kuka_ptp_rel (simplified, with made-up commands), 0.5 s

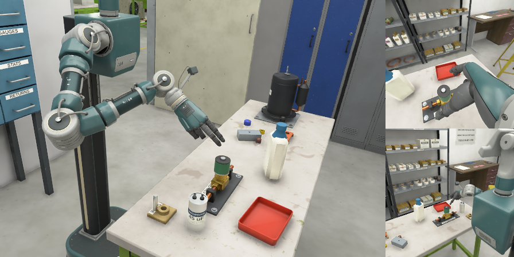R joints 34 49 -41 128 20 -80 109, 547 -129 1063, 42 49 -76, 76 -65 -1, 96, tips 15 -12 123, 23 106 124, 6 106 125, -10 40 66, -21 39 60. Torso joints 789. Base. Camera 854 -996 1525, -36 82 -44, 90 43 7

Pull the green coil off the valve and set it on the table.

PTP_REL {A1 0.22, A2 0.00, A3 0.14, A4 0.06, A5 0.28, A6 -0.24, A7 -0.11}
SET_torso({t1 -16.2})
